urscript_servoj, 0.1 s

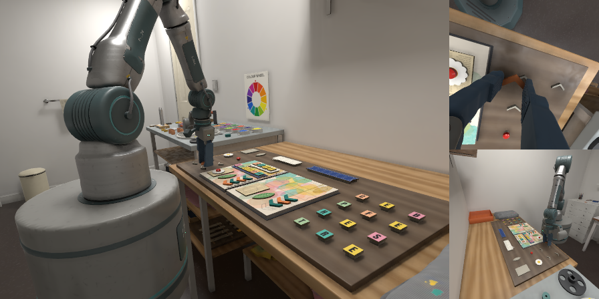R joints -53 28 127 23 20 15, 270 379 50, -5 16 -99, -30 94 17, 38. Torso joints 136. Camera 186 -606 319, 17 96 -23, 98 -19 -7
servoj([-0.9325, 0.4945, 2.2153, 0.3952, 0.3537, 0.2613])
rq_move(146)
set_torso([0.136])

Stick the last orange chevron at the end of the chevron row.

servoj([-0.8448, 0.4323, 2.2874, 0.3797, 0.3646, 0.1884])
rq_move(157)
